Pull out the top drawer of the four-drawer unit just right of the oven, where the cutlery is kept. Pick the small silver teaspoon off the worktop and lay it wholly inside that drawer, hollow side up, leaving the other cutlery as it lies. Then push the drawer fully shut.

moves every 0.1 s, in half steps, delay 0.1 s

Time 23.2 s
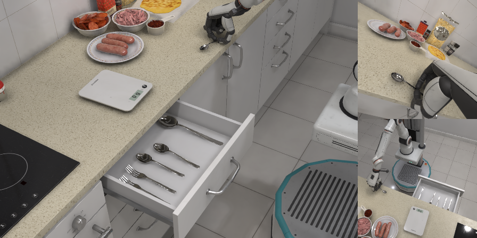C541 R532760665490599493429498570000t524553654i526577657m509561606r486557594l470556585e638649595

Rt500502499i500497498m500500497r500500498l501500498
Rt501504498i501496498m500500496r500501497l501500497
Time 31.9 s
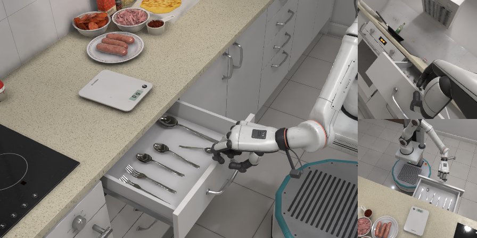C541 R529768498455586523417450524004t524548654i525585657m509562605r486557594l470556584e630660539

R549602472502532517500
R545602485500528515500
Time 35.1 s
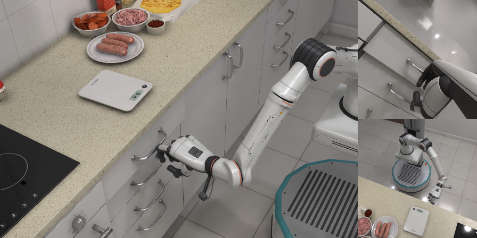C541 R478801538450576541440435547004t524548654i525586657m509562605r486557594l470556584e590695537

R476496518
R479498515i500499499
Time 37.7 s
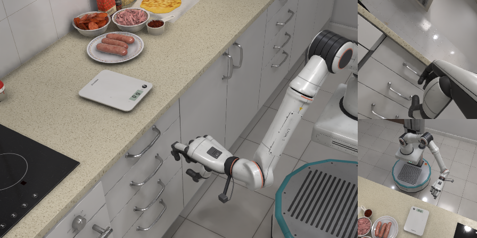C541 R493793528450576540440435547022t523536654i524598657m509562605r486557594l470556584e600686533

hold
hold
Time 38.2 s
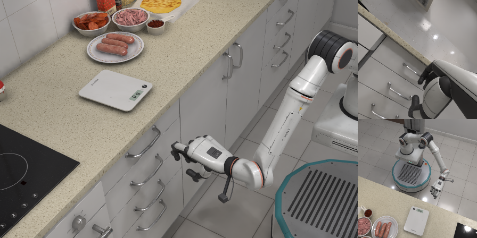C541 R493793528450576540440435547022t523536654i524598657m509562605r486557594l470556584e600686533

done
